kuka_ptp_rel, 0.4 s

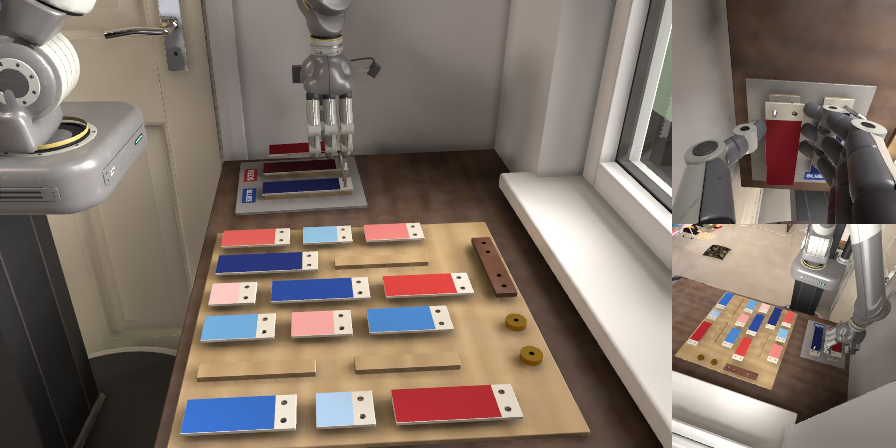R joints -7 31 31 112 -36 51 120, 478 270 74, -1 -1 -100, 13 -99 1, 46, tips 0 -36 176, 30 34 178, 0 33 178, -30 33 178. Torso joints 651. Camera 549 -877 548, -5 86 -50, 100 4 -2

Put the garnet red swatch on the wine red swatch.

PTP_REL {A1 -0.41, A2 0.39, A3 -0.25, A4 -0.28, A5 -0.66, A6 0.23, A7 0.53}
GRIP(31.4)
